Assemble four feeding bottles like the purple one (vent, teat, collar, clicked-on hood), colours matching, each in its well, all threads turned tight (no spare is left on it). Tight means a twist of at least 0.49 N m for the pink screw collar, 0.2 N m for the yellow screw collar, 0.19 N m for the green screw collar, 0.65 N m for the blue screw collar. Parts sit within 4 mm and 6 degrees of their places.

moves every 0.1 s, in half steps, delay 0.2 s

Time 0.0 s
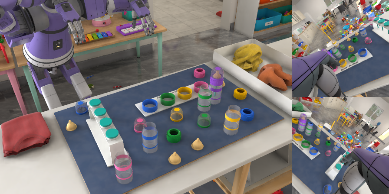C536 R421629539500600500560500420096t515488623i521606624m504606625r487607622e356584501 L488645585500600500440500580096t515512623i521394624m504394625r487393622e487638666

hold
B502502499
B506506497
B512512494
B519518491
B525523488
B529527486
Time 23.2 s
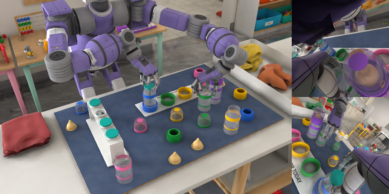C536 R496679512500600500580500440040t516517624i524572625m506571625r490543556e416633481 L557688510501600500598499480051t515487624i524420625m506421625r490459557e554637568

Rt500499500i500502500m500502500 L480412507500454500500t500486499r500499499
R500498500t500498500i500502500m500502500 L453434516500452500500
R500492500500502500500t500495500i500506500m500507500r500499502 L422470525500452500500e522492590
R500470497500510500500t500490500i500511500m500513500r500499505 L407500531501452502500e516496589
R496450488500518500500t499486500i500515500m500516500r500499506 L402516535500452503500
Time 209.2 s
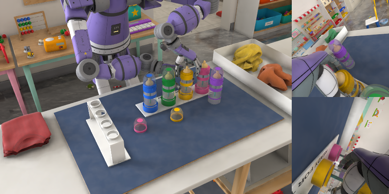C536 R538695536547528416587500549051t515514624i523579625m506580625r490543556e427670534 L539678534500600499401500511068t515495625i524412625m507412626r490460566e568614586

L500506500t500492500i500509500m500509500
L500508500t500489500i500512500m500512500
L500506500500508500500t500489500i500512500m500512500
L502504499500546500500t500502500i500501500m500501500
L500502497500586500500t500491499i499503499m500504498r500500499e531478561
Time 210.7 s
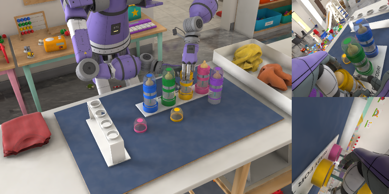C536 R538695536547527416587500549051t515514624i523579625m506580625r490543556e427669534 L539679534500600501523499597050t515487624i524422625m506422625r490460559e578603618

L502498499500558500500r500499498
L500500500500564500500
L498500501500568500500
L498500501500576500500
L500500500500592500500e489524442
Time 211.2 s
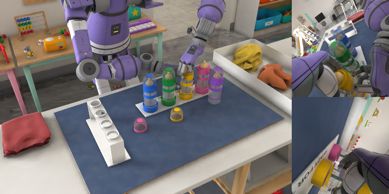C536 R538695536547527416587500549051t514514624i523579626m506580626r490543556e427670534 L539679534500600501572499570050t515487624i524422625m506422625r490458556e578603615

L500498500500604500500
L499498498500606500500e471510410
L498500501500610500500r499499500
L498498501500612500500e457502408
L500498500500596497500
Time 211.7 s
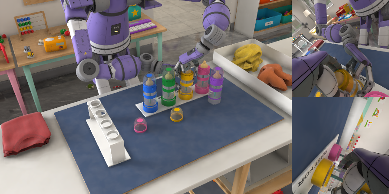C536 R538695536547527416587500549051t514514624i523579626m506580626r490543556e427670534 L539679534500600500599500487050t515488624i524422625m506422625r490458556e574610598

Rt503527494m500488497 L500498500500568497500
L500498500500550497500
L501498502499544498500
L503498500499542498500e483490473
L502498499502540499500t497472494
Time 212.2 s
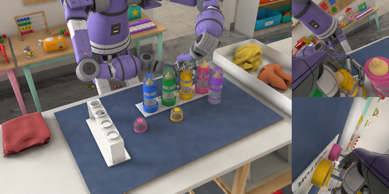C536 R538695536547527416587499549051t515514624i523579626m506580626r490543556e427670534 L539679534500600500566500425050t517488625i524422625m506422625r489457556e565611581

L500498500502536499500
L501498502499526498500t494472495m501512497
L501498502499520498500t492473495
R500500500500500500500t502525495i499484497m500486496 L500500500500494500500
Lt491473494
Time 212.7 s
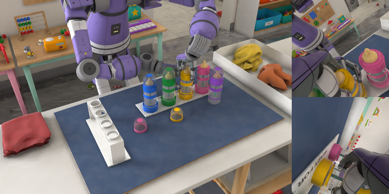C536 R538695536546527416588500548051t515515624i523580626m506581626r490543556e427670534 L539679534500600500542500409050t520488625i523422625m505423625r489457556e562610577

hold
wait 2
Rt501514499i499491499m500492499 L500498500t495485498i500507499m501507498
R500500503t500501500i500499500m500499500 Lt500499500i500501500m500501500
Rt500499500i500501500m500501500 Lt500501500i500499500m500499500
Rt500499500i500502500m500502500 Lt500501500i500498500m500498500
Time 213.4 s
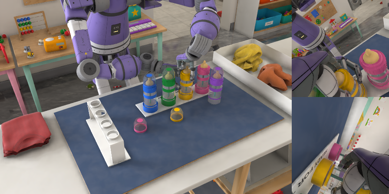C536 R538695536545527415588500547051t515514624i523580626m506580626r490543556e428670535 L539679534500600500546500411051t518488625i523422625m506422626r489457556e562610577

R498498501t500499500i500502500m500502500 Lt499501500i500498500m500498500
R497498502t500498500i500502500m500502500 L500494500500498500500t499502500i500498500m500498500
R494496509t500492500i500507500m500507499r500499503 L500472500500486500500t498506500i500493500m500492500r500501503
R489492520503500500500t500488500i500512500m500511499r500498506 L500448500500474500500t498510500i500488500m500487500r501502506
R480482538513500508500r500497507 L499420496500462500500t498509500i500489500m500488500r501503507e515460521
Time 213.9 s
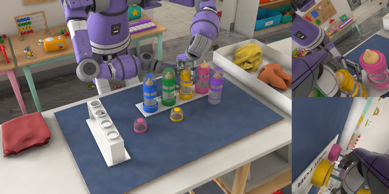C536 R538695536546527416588500548057t515511624i523583626m506583626r490543556e427670534 L539679534500600500546500411056t518491625i523419625m506420626r489457556e562610577

R473466548525500514500t500494500i500505499r500499506 L494400485501454502500i500493500r500501506e510450518
R478428528526500513500 L484406457501452502500r500500504e493460497
R488394496522502511500r500500502 L475432430500454500500t499500500e474476470
R493376483524502513500r500500502 L467466408500452500500r500500502e459492448
R491374480526502513500 L464500400500452500500e449510438
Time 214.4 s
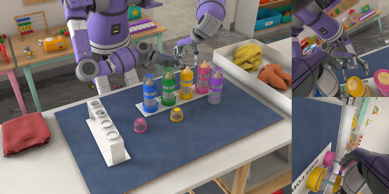C536 R533686545544542421588499548080t515499624i523594625m506594625r490541564e427669532 L537658530500600500574500433080t516501625i524406626m506406626r490460564e564600580

R481386469529502514500 L468542410500452500500e454530449
R468402451529502514500 L475572427499454498500e466540465
R451438427528502515500 L482594447499454498500e484552484
R437474407528504515500 L487606460497452500500e498556494
R430496397529504514500 L487614465498452501500e498558504
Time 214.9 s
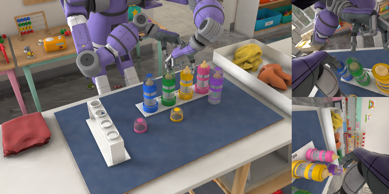C536 R527656537536566434589498546080t515499624i523595625m506594625r490541566e433652518 L529661506500600501596501472080t515501625i524406626m506406626r490460566e552604567

R433504398529502514500 L488608469497452500500e500554503
R433516398529502514500 L490596475499452498500e504546509
R436528406529502514500 L495570482499456498500e508532511
R439548411529504514500 L499540491497474500500
R443564413528504515500
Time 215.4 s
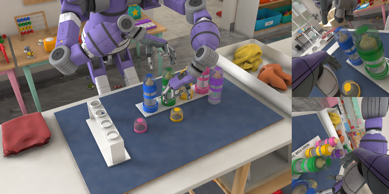C536 R509655511525585453590498544080t515499624i523595625m506594625r490541566e409643511 L525688497499600501598500518080t515501625i524406626m506406626r490460566e551619566

R450576422526502513500
R454588427526502513500 L500502500500500500500
R459596438528502515500
R465598447528502515500
R473584455526504513500
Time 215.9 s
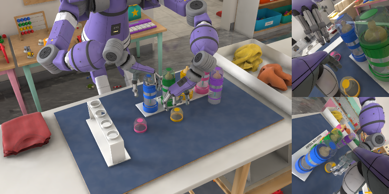C536 R493674489513597478591497541080t515499624i523595625m506594625r490541566e399643512 L525693495500600500596500529080t515501625i524406626m506406626r490460566e552621568

R479566463525504514500
R489534481514502510500
hold
hold
R500500500
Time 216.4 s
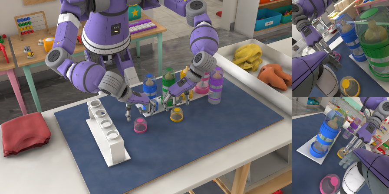C536 R486693480501600501592498539080t515499624i523595625m506594625r490541566e407646513 L525693495500600500596500529080t515501625i524406626m506406626r490460566e552621568

R500500497500500500500 L500504500t500499500i500502500m501502500
L501524502t500493500i500508500m501508500
R500500500 L501544502t500489500i500511500m500511500
L500548500t500490500i500511500m500512500
L500538500t500490500i500511500m500512500
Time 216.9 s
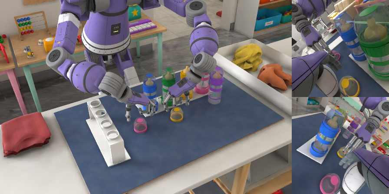C536 R486693479501600501592499539080t515499624i523595625m506594625r490541566e408646512 L525695495499600500596501529075t515499625i524409626m507409626r490460566e551622568

L500528500t500491500i500512500m500513500
L500518500t500491500i500506500m500506500
L500512500500500497500t500501500i500501500m500502499
L501510502t500495499i500501499m500503498r500500499
Lt500490499i499504499m500505498r500500497
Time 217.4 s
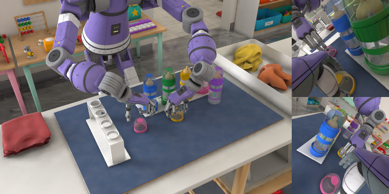C536 R486693479501600501592499539080t515499624i523595625m506594625r490541566e408646513 L525704495499600500596501529049t515488625i524424626m506424626r490460566e547629566

Lt500486498i499505499m500506499
Lr500500497
L501500502t500486499i500507500m500508499r500500497
L501480502500502500500
L503454505500506500500i500507499r500500497e518466505
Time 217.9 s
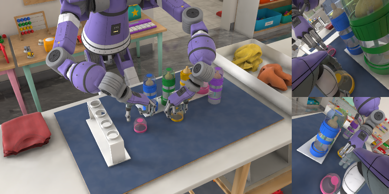C536 R486693479501600501592499539080t515499624i523595625m506594625r490541566e408646513 L525705495500600500596500529048t515487624i523424625m506424625r490459563e547629566

L507422517500508500500e538444515
L511400529501510502500t501486498i499506499r500499497e549432531
L515396538501510502500e549432539
L516392543500510500500e545430544
L515394546500510500500r500499498e539436546
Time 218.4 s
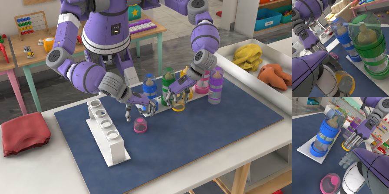C536 R486693479501600501592499539080t515499624i523595625m506594625r490541566e408646512 L526689499500600500597500524048t515488625i524425625m507425626r490459559e555618570

L516396547501510502500e533444547
L520404557503510500500e532450553
L525420570503510500500e535460563
L532454587501510502500e539476576
L535488598501510502500e539494587
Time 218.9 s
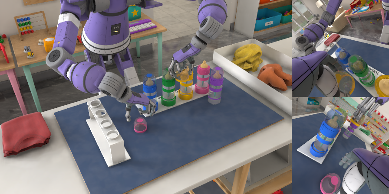C536 R486693479501600501592499539080t515499624i523595625m506594625r490541566e408646513 L531661512501600500599499514048t515488624i524425626m507424626r490458556e566601583

L529520580501510502500e528510568
L521536554503510500500e516516540
L507526524
L502510506
L500502500
